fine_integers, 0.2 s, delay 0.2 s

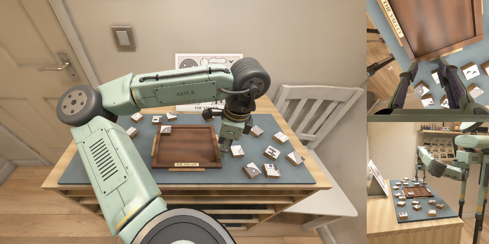R 515 -134 74, 0 0 -100, 93 -36 0, 46. Base. Head 0 45. Camera 238 0 467, 71 0 -70, 0 -100 0
51471,-13396,7415,25846,17830,67,4605,0,0,0,-9,7813

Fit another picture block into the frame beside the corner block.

47024,-20885,6965,30444,7764,16,4607,-13,-26,0,-23,7830
